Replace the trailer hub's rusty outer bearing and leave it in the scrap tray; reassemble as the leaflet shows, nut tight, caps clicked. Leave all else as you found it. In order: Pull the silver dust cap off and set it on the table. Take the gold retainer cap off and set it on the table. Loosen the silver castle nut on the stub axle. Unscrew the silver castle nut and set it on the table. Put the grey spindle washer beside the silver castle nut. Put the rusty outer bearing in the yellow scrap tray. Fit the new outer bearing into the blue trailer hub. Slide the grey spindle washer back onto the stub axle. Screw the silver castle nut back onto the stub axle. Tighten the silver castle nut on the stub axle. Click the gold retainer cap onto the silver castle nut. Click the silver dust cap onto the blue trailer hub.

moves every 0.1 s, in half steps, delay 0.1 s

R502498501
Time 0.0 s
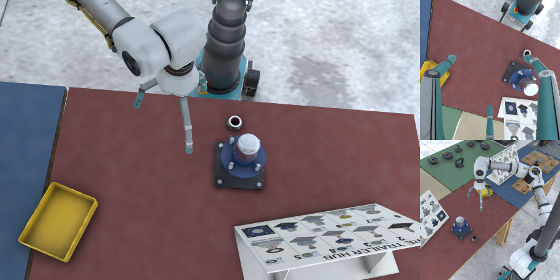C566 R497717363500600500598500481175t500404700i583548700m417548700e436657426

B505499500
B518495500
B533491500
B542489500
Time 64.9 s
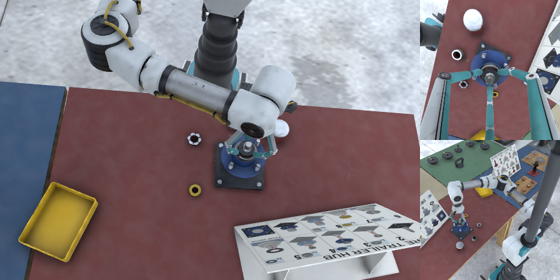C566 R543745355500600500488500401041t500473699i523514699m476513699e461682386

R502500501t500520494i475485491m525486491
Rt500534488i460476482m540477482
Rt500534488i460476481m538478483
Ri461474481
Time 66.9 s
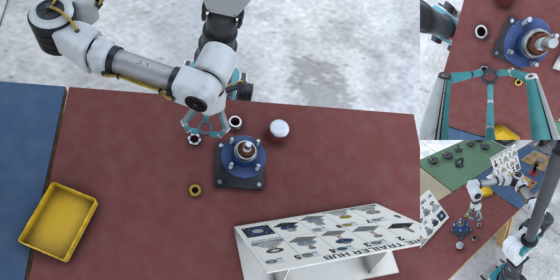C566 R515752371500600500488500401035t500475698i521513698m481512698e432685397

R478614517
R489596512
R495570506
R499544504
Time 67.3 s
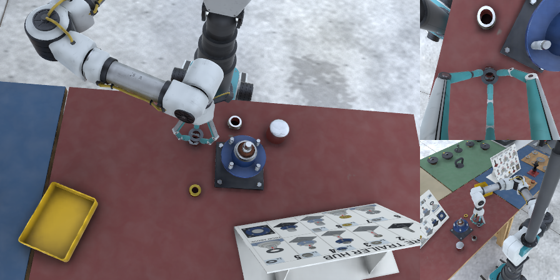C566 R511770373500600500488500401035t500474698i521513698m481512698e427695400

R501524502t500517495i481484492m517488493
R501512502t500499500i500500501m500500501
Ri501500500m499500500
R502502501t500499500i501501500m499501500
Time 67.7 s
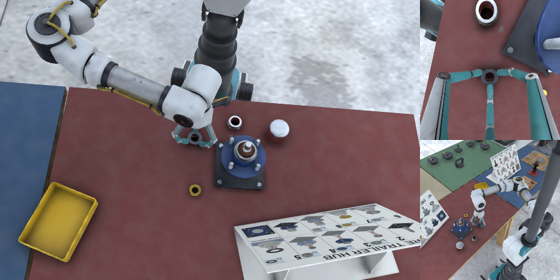C566 R510775373500600500488500401039t500473698i523513699m480512699e426699401

Rt500499500i501501499m499501499
Rt500498500i501501500m499501500
R502498501t500493500i506503500m492504500
Rt500493501i506503501m492504501
Rt500496501
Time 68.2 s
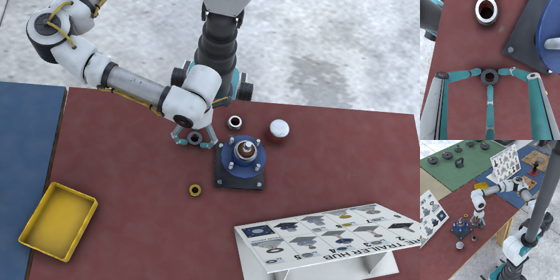C566 R511775373500600500488500401050t500467698i527516699m475515698e426699401

R502494501t500500501
R502482501
R502464501t500500501i500499500
R506434500t500501500
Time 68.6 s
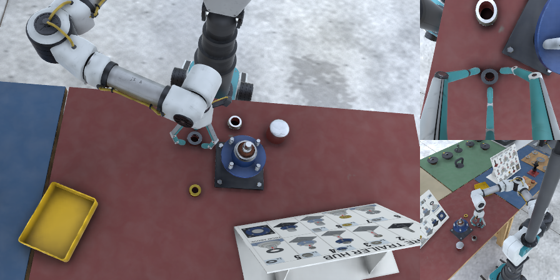C566 R511774373500600500488500401056t500465699i529517699m471517699e426699401

R511406497
R524382489
R535374483
R551372474i500501500e546428474
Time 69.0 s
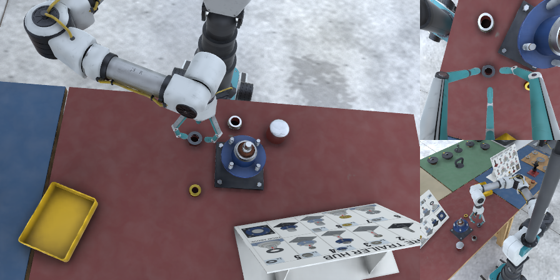C566 R512759372500600500488500401055t500466699i530516699m471517699e428693400

R562378469
R574386461
R585396456
R595410449
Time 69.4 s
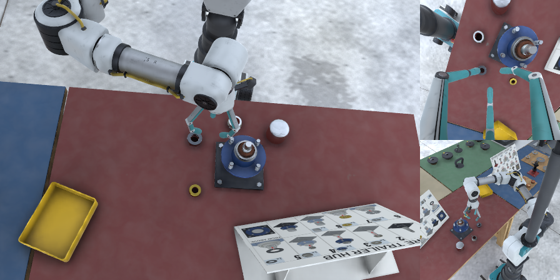C566 R522740367500600500488500401055t500466699i529517699m471517699e437681395

R602428444
R600462445
R590498452
R566542468
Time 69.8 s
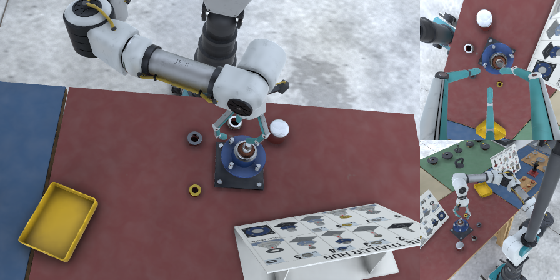C566 R537730358500600501488501401055t500466699i529517699m471517699e454674389

R539570482
R517578493
R506568498
R502548501
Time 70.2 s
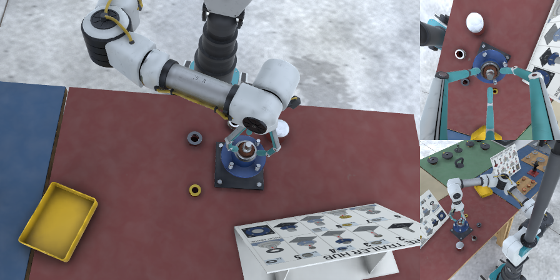C566 R543740355500600501488500401055t500466699i529517699m471517699e462678386

R502530501t500503500i497498500m502498500
R502516501t500509500i492495500m507496500
Rt500512500i490494500m510494500
Rt500512500i490494500m509495500
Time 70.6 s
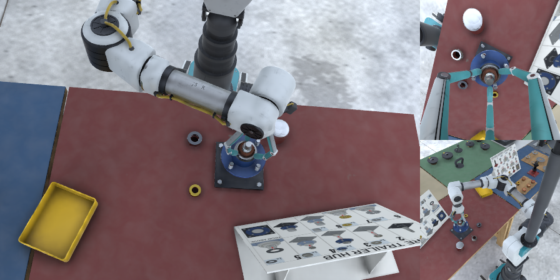C566 R543746354500600500488500401044t500472699i524514699m475515699e461682386

Rt500501500i500499500m509495501
Rt500507498i491494497m506497498
Rt500507497i490494496m507496497
Rt500513497i487493497m509494497
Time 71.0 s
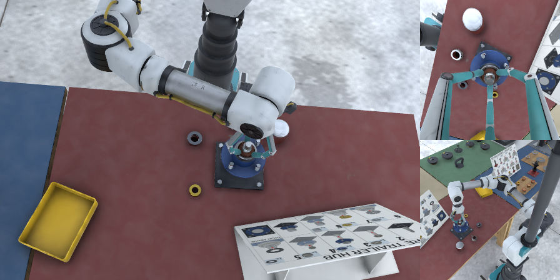C566 R543746354500600500488500401034t500476700i521512699m481511699e461682386

Rt500513497i487492497m511493497
R502490501500502500500t500513497i486491496m513492496
R502478501500504500500t500514496i485490495m514491495
R502460501500506500500t500515495i484489494m515490494
R502444501500506500500t500516496i482488494m517489494
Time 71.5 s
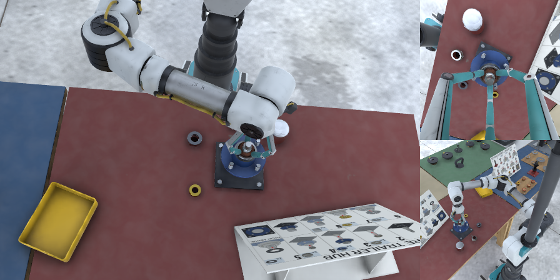C566 R543745355500600500487500401032t500477699i520512699m481511699e461681386

R498430501500508500500t500517495i481487493m518488493
R489418497500508500500t500518495i479486492m519487492
R463424488500508500500t500519495i478486492m520486492
R429440478500508500500t500520494i476485491m522485491
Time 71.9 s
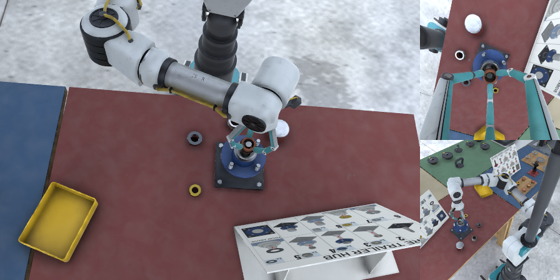C566 R543735354500600500483500401031t500478699i520512699m482511699e461676387

R398464466501510502500t500521493i475484490m523484490
R377482458501510502500t500522493i474483489m524484490
R368492456501510502500t500523493i473482489m525483489
R365500455500508500500t500524492i471481488m527482488
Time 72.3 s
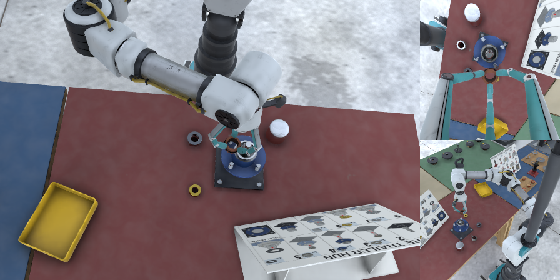C566 R527728348500600500478500403031t500478699i519512699m482511699e448674391

R365504455498508501500t500525492i470481487m528481487
R365508455499508502500t500526491i469480486m529480486
R365510455499510502500t500527490i468479485m531480485
R365514455501510502500t500528490i466478484m532479485
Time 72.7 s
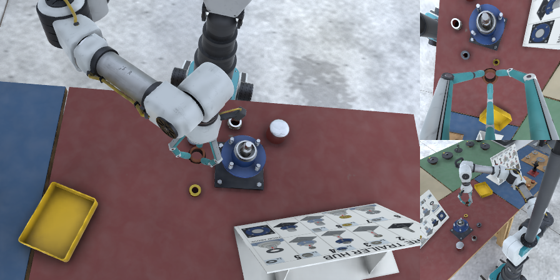C566 R505729341500600500473500404031t500478699i519512699m482511699e436675396

R365516455500510500500t500529490i465478484m533478484
R365518455500510500500t500529489i464477482m534477483
R365520455499510502500t500530488i463476481m535477482
R366522457499508502500t500531488i461475480m536476481
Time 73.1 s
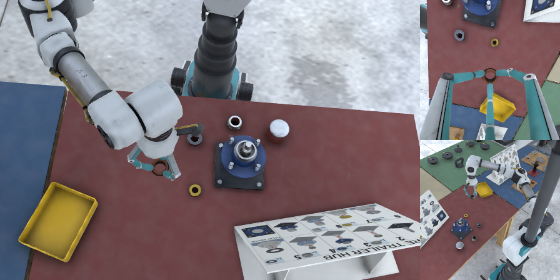C566 R486731334500600500469500405030t500479699i519512699m482511699e429677400

R368526456499508502500t500532488i460475480m538475480
R368528456500508500500t500533487i459474478m539474479
R368532456500510500500
R370534455498510501500
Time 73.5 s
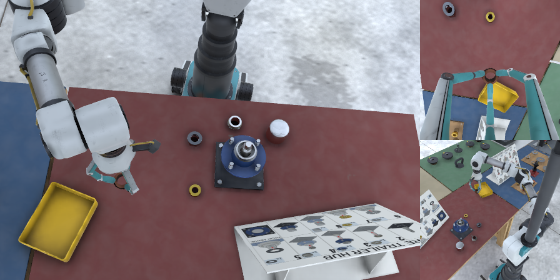C566 R464736327500600500464500407030t500479698i519512699m482511698e422680404

R370538457499510502500
R373544459499508502500
R379552459499508502500
R386562461499508502500
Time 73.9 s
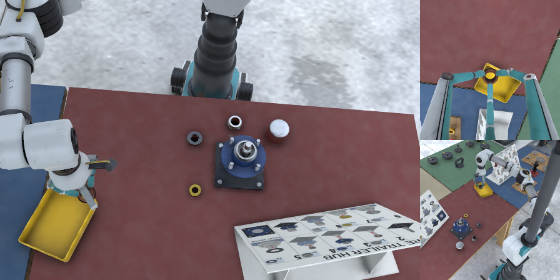C566 R443742319500600501459501409030t500479698i519512699m482511698e421682405

R407562469499510502500
R433560478499510502500
R459548489499508502500
R482534495498506501500
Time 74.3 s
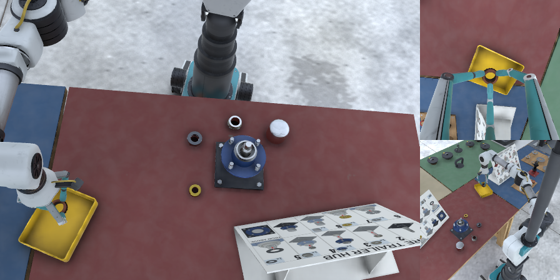C566 R426752314500600501455501411030t500479698i519512699m482511698e423686403

R494518500498504501500
hold
hold
hold
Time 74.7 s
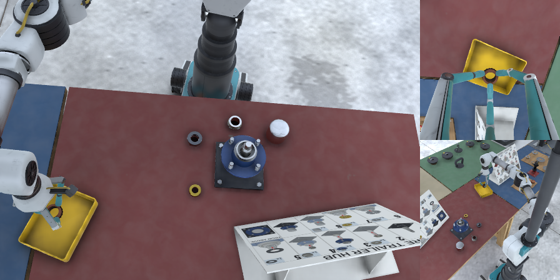C566 R424757313500600500452500412030t500479698i519512699m482511698e423689403

hold
hold
Rt500532488i459473478m539473478
R506496505
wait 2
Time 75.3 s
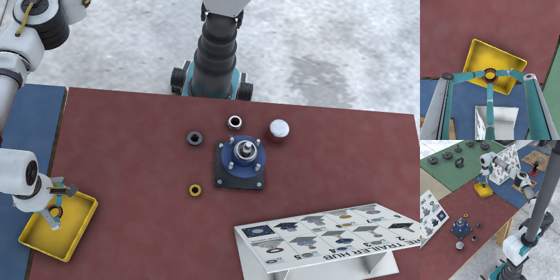C566 R424757313500600500452500412030t500479698i519511699m482511698e423689403

R503496503
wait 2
R504506501
R506520500
R506542500
R505560503
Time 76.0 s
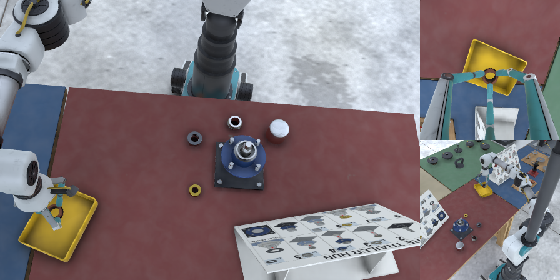C566 R424758313500600500452500412030t500479698i519511699m482511698e423689403

R503564503
R503556503
R503538503
R503524503t500525492i468479485m530480486
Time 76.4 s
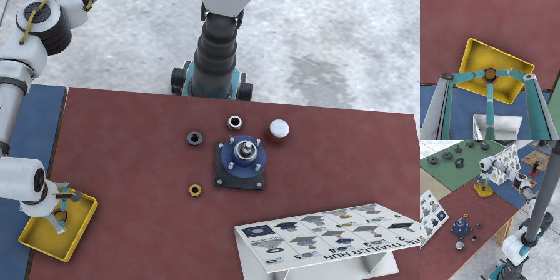C566 R424768313500600500452500412030t500479698i519511699m482511698e423694403

Rt500508498i489492497m511493497
R503504503t500499500i501500500m499500500
R502500501t500499500i501501500m499500500
Rt500499500i501501500m498501500
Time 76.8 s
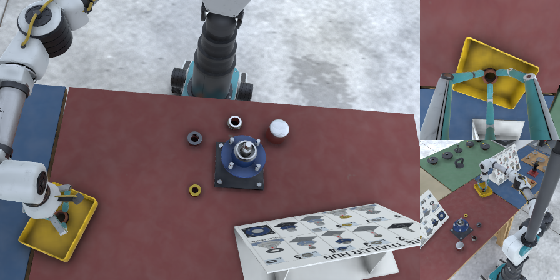C566 R424772313500600500452500412033t500477699i520512700m481511699e423696403

Rt500499500i501501500
Rt500495500i505503500m495503500
Rt500491500i506503500m493504500
Rt500493500
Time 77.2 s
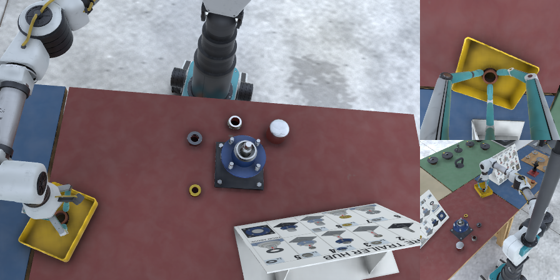C566 R424772312500600500452500412039t500474699i523514700m478513699e423696403

Rt500497500
R503488503
R503472503500498500500t500500501i502501500m499500501
R511444509500496500500t500498501i503502500m497501501
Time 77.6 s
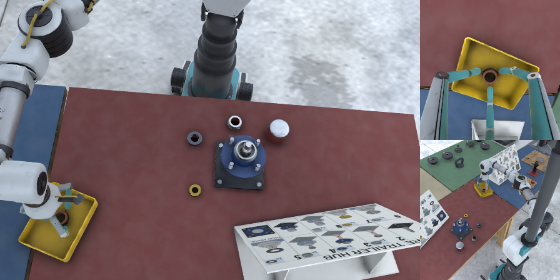C566 R424772312500600500452500412051t500467699i527516700m472516699e423696403

R524418516500494500500t500498500m498501500
R548406534500492500500
R576410550500492500500
R599422566502492499500e464466534
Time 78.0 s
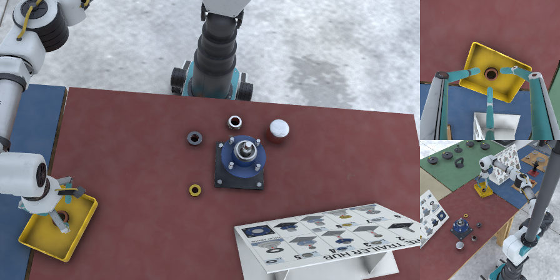C566 R427762314500600500455500411056t500466699i530518700m470517699e421691404

R615436576502492499500
R622446580502490499500
R625454584502490499500
R625460584501490498500
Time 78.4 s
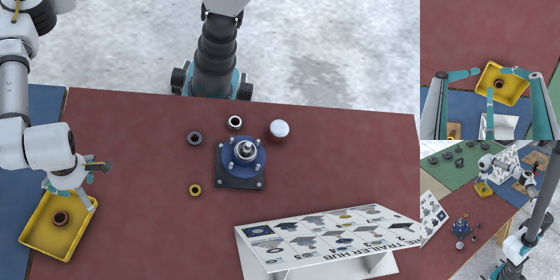C566 R443751325499600499459499409056t500465699i530518700m470517699e415686410

R627464583501492498500
R628468585501492498500
R629472583502490499500
R630476584502490499500
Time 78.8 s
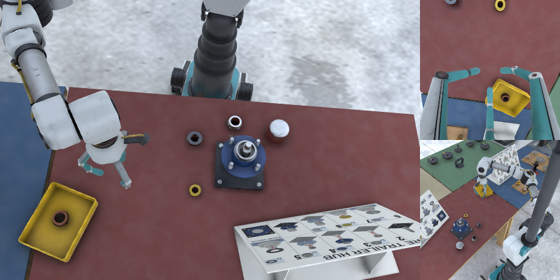C566 R463745338500600499463499407056t500465699i530518700m470517699e414684411

R630480584502490499500
R628482585502492499500
R630486584502492499500e535490471
R630490584502492499500
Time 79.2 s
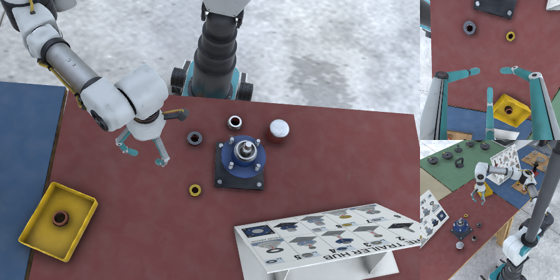C566 R486742352500600500469499405056t500465699i530518700m470517699e419682407

R630496584502490499500
R630502584502490499500
R630506584499490498500
R630514584499492498500
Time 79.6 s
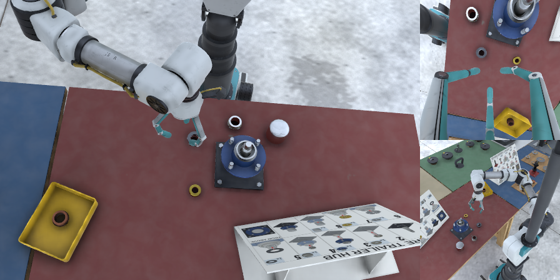C566 R506741366499600500474500404056t500465699i530518700m470517699e428681400

R627522583499490498500
R625536582502490499500
R620550579502490499500
R607566570502492499500
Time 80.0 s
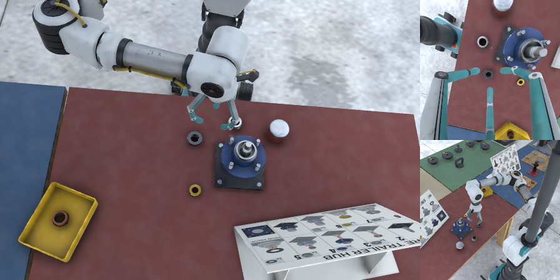C566 R524744377500600500478500402056t500465699i530518700m470517699e438682394

R589580559500492500500e571536471
R563582544500492500500e546538480
R539570526499490498500
R519550515
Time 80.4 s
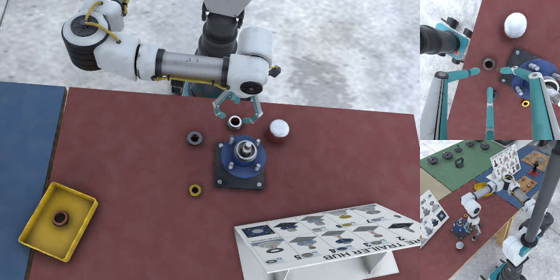C566 R540758387499600500483500401056t500465699i530518700m470517699e452688388

R508530506499492498500
R503516503
hold
R502502501
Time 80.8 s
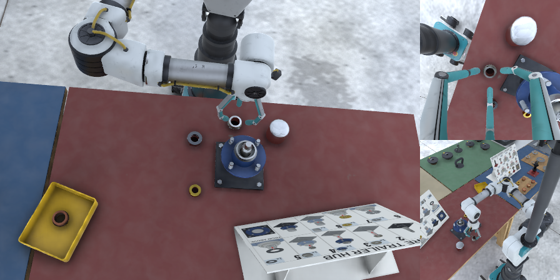C566 R541763388500600500487500401056t500465699i530518700m470517699e452690388

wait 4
R501500502
hold
hold
hold
R502502501
R500512500
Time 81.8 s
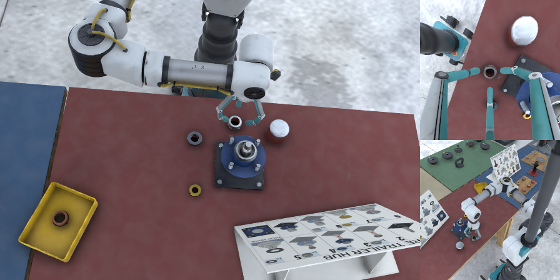C566 R541763388500600500487500401056t500465699i530518700m470517699e452691388

R499526498501500502500
R498540499
R500548500
R501540502
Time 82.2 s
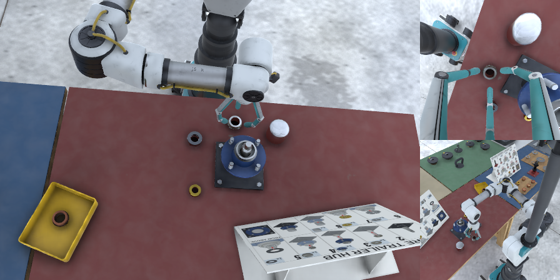C566 R541767388500600500487500401056t500465699i530518700m470517699e452692388

R502528501t500503500i497498500m502499500
R502516501t500508500i493495500m507496500
R502508501t500512500i489494500m510494500
Rt500512500i489494500m510494500
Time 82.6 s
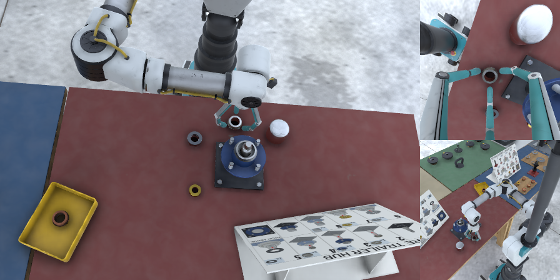C566 R540772388500600500487500401050t500469699i527516700m472516699e452696388

Rt500506500i495497500m505497500
Rt500507498i490493496m509495497
Rt500519493i475484489m524486490
Rt500522491i471482486m528484487
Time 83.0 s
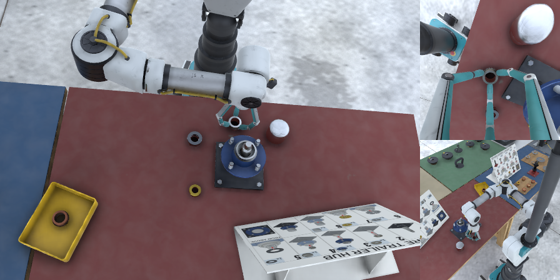C566 R541773388500600500487500401034t500477700i520513700m480512700e452696388

Ri472483488m527485488
R501492502t500520493
R501478502
R502450501t500519494i472483487
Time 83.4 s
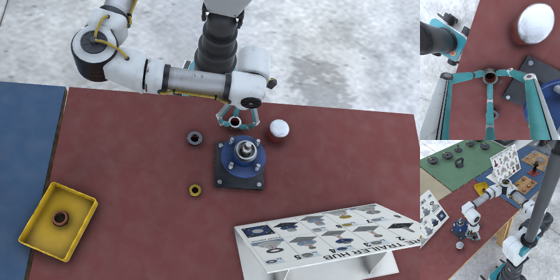C566 R540773388500600500487500401031t500479698i520512699m481511698e452696388

R502418499
R503390497
R504370493500502500500t500523492i468481485m530483487
R503358489t500526491i464479482m534480484
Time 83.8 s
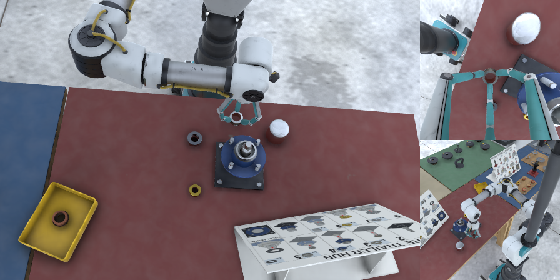C566 R540763388500600500487500401031t500479698i520512699m481511698e452690388

R503354482t500529489i460476479m538478481
R505354474500502500500
R506358463m538479481
R509364447e516424510
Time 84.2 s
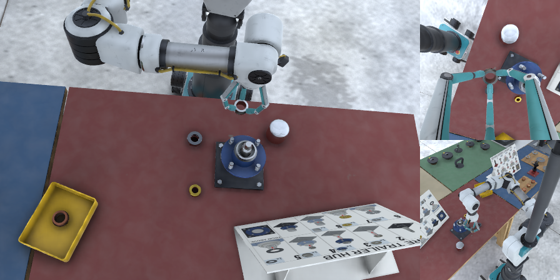C566 R541740385500600500486500401031t500479698i520512699m481511698e453679389

R510376428500502500500e519408515
R512402409e527422513
R513440390e535452504
R512490388
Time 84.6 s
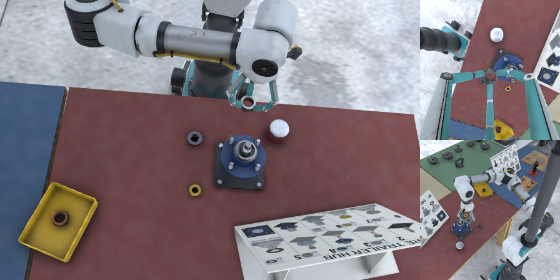C566 R542720374500600500485500401031t500479698i520512699m481511698e456665390

R511538397498502501500
R508564422
R505568453498502501500
R504552478498502501500
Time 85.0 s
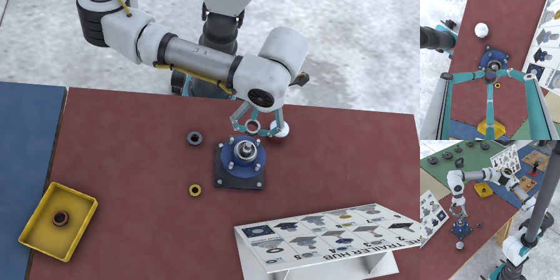C566 R543723358500600501485501401031t500479698i520512699m481511698e462666389

R502536493
R504520499
hold
hold
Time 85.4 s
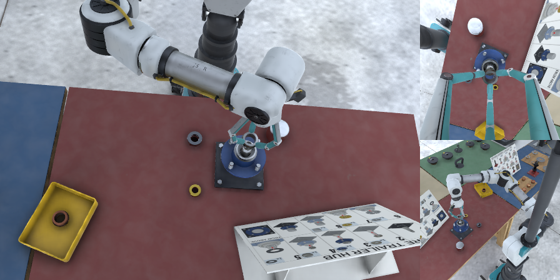C566 R543730354500600500484500401031t500479698i520512699m481511698e462670388

hold
hold
R503508503t500528490i460477479m539479481
R503520503
R503532503
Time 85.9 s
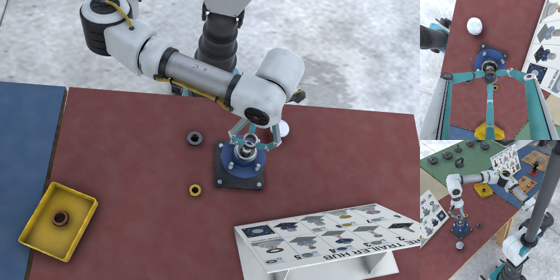C566 R543731354500600500484500401031t500479698i520512699m481511698e462670388

R503540503
R503542503
R503544503
R503542503
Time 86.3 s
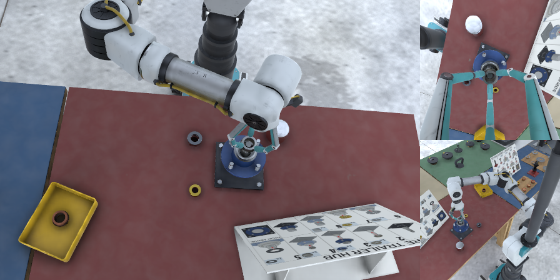C566 R544738355500600500484500401031t500479698i520512699m481511698e461674387

R503542503
R502534501
R502526501t500521493i468482485m530484487
R501516502t500507498i489494496m511495497
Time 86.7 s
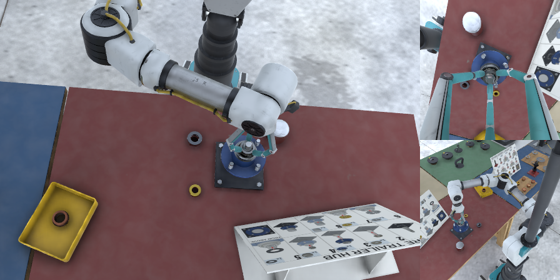C566 R544744355500600500484500401031t500479698i520512699m481511698e461677387

Rt500499500i501500500m500501500
Rt500499500i501501500m499500500
R502500501t500499500i502501500m498500500
Rt500499500i502502500m498501500
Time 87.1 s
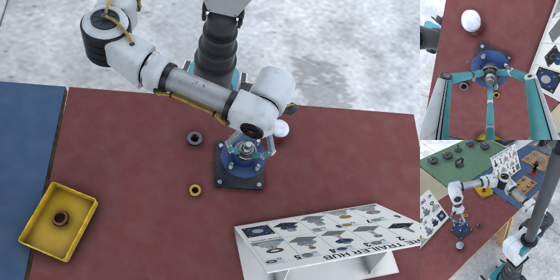C566 R544746355500600500484500401034t500477698i521512699m480512699e461678387

Rt500495500i507504500m495503500
Rt500489501i510506501m491505501
Rt500491501i511506501m490506501
Rt500496501i504502500m495503500
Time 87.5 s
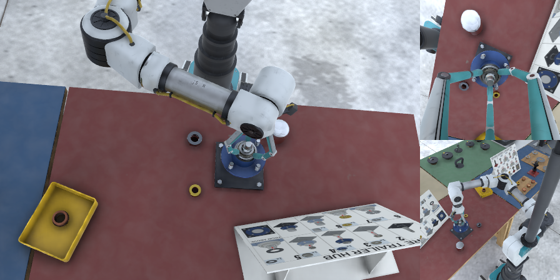C566 R544746355500600500484500401052t500468699i529517699m473516699e461678387

R502488501i500499500m499500500
R502472501t500498500i499500500m499500500
R501446502m499500500
R499418504500502500500t500498500
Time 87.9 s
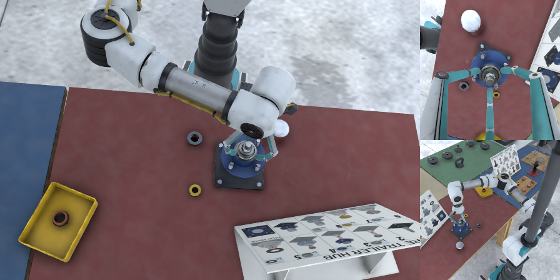C566 R544745355500600500484500401057t500466699i531517699m469517699e461678387

R483414513
R456426528i501500500
R426466547500500500500
R403504558
